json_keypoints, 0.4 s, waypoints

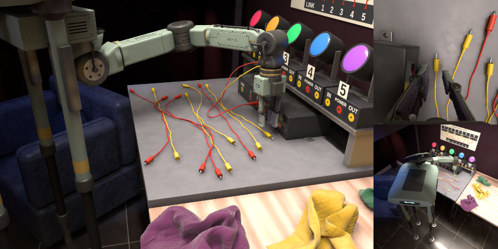R 614 -418 51, -2 -6 -100, -94 35 0, 26. Base. Camera -224 -979 516, 60 67 -44, 75 -66 0
{"arm": {"points": [616.8, -409.8, 170.6, 635.8, -425.7, 50.9, 592.6, -409.4, 50.8]}, "base": [0.0, 0.0, 0.000]}

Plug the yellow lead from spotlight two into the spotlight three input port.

{"arm": {"points": [617.7, -411.2, 143.2, 636.4, -427.4, 23.5, 593.4, -410.5, 23.4]}}
